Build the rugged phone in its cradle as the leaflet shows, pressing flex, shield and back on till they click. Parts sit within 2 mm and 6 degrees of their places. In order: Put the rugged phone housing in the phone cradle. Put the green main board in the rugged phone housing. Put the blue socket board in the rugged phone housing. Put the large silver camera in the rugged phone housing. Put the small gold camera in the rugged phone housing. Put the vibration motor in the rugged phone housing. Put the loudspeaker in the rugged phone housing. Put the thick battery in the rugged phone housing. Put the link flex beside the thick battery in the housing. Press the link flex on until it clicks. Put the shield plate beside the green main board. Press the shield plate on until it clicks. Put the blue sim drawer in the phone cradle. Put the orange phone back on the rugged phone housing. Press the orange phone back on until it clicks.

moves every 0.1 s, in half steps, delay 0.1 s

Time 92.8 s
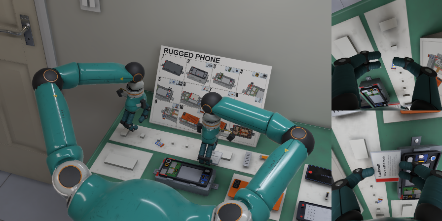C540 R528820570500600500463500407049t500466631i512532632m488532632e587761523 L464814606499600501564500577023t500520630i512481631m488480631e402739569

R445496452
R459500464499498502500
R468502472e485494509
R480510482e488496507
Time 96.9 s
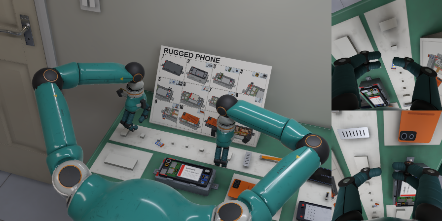C540 R542819565500600499470499404021t500480630i512518631m488518630e596761515 L464815606499600501564500577023t500520630i512481631m488480631e402739569

R607500537501496498500t500505497i500495498m500495498
R606502536501496498500t500501499i500498499m500499499e518502476
R598502533501496498500t500506498i500495498m500495498e513500480
R581506527501496498500t500499501i500502501m500502501e508500488
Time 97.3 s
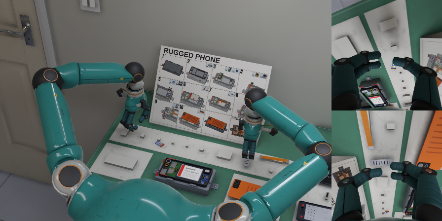C540 R565819573500600500474499404015t500483628i512515630m488515629e601763508 L464814606499600501564500577023t500520630i512481631m488480631e402738569

R563510520500496500500e505508496
R547516516t500498502
R531526511
R517534507501500498500
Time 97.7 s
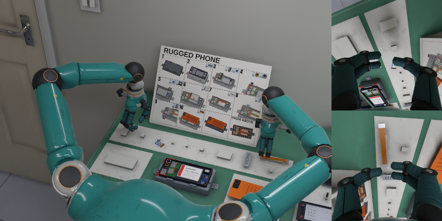C540 R578822577499600499476499403017t500482629i512516630m488517630e603764507 L464814606499600501564500577023t500520630i512481631m488480631e402739569

R507532504
R500522500
hold
hold
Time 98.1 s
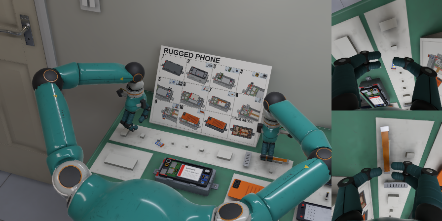C540 R579828578500600500476500403018t500482630i512516630m488517630e603767507 L464815606499600501564500577023t500520630i512481631m488480631e402739569

hold
hold
R500508500
R500518500
R498524499
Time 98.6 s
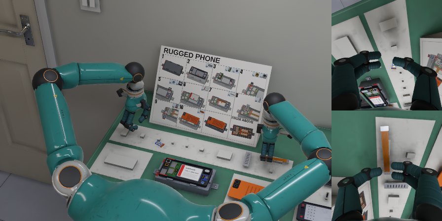C540 R579829578500600500476500403018t500482630i512516630m488517630e603767507 L464815606499600501564500577023t500520630i512481631m488480631e402739569

R498522499
R498512499
R500504500
hold
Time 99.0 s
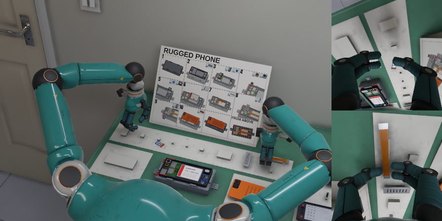C540 R579832578500600500476500403018t500482630i512516630m488517630e603769507 L464815606499600501564500577023t500520630i512481631m488480631e402739569

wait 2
Rt500506500i500495500m500496500
hold
Rt500506500i500495500m500495500
Rt500504500i500495500m500495500
Rt500499499i500499500m500499500
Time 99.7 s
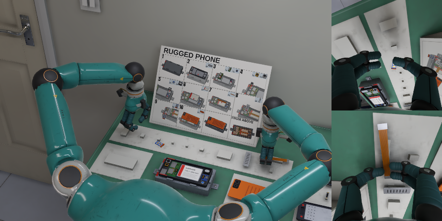C540 R579832578500600500476500403010t500487630i512513631m488514630e603769507 L464815606499600501564500577023t500520630i512481631m488480631e402739569

Rt500501498i500498499m500499499
Rt500502497i500498498m500498498
Ri500497499m500498499
Rt500502499
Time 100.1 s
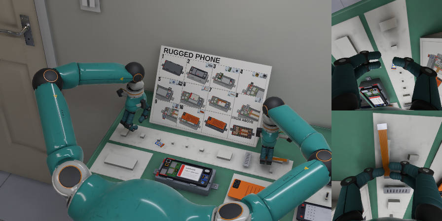C540 R579832578500600500476500403008t500487629i512511630m488513630e603769507 L464815606499600501564500577023t500520630i512481631m488480631e402739569

hold
R500496500i500498499m500498499
R500488500
R496478499
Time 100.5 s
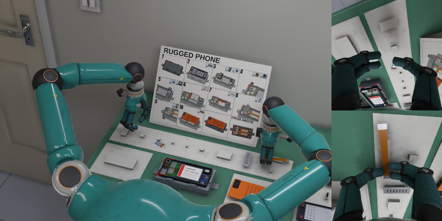C540 R579832578500600500476500403007t500487629i512511630m488512630e603769507 L464815606499600501564500577023t500520630i512481631m488480631e402739569

R488472497
R468474491500502500500
R443480484e495482504
R419484478500504500500
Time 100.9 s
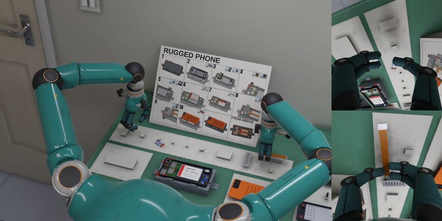C540 R576827577500600500475500403007t500487629i512511630m488512630e603767507 L464815606499600501564500577023t500520630i512481631m488480631e402739569

R402486471500504500500
R389488468500504500500
R381488467499504502500
R381488467497504501500e464486541 Le500500500
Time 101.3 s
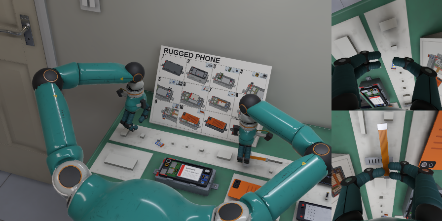C540 R559824572500600500473501404007t500487629i512511630m488512630e600764510 L464815606499600501564500577023t500520630i512481631m488480631e402739569

R382488465497504501500e456484545
R380488464500504500500e448488550
R383488466499506502500e444488549
R393488470e440488547
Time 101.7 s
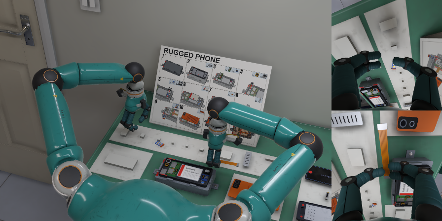C540 R533821565500600500470500405007t500487629i512511630m488512630e591762520 L464815606499600501564500577023t500520630i512481631m488480631e402739569

R409492474499504502500e442490541
R428498479e453494531
R445498485
R463506490
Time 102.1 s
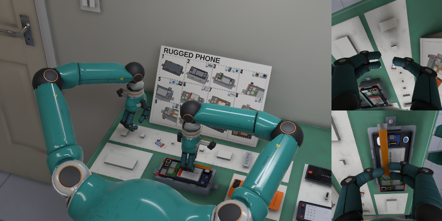C540 R509819558500600499467499406007t500487629i512511630m488512630e579759529 L464815606499600501564500577023t500520630i512481631m488480631e402738569

R477516495500502500500
R491516496
R497508498
hold
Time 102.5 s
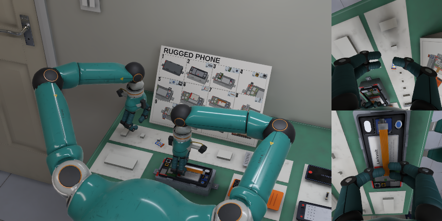C540 R504821556500600500466500406007t500487629i512511630m488512630e575760531 L464815606499600501564500577023t500520630i512481631m488480631e402738569

hold
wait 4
R500504500
R499508502
R499510502
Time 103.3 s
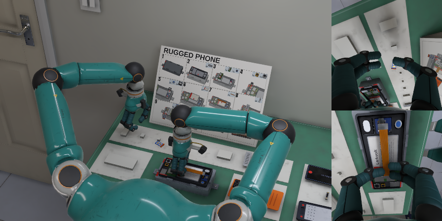C540 R504822556500600500466499406007t500487629i512511630m488512630e575760531 L464815606499600501564500577023t500520630i512481631m488480631e402738569

R500508500
R500508500
R500508500
Rt500502500i500497498m500498499
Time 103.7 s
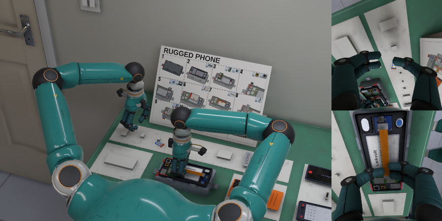C540 R503824556500600499466499406007t500487629i512511630m488512630e575762532 L464815606499600501564500577023t500520630i512481631m488480631e402738569

hold
hold
hold
hold
